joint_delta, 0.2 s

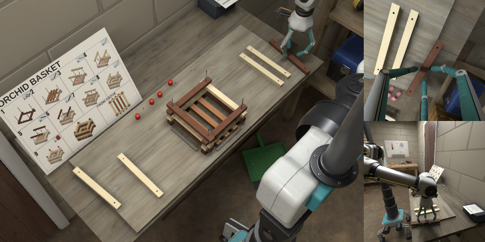R joints 72 89 -93 84 -88 68 -88, 390 -589 49, 0 0 -100, -13 -99 0, 42, tips 0 -27 199, 24 14 200, -23 14 199. Torso joints 460. Base. Camera -75 430 1264, 38 -36 -85, -70 -71 -1

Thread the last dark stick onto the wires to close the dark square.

R487493493490503480497499t500501500i501500500m500500500
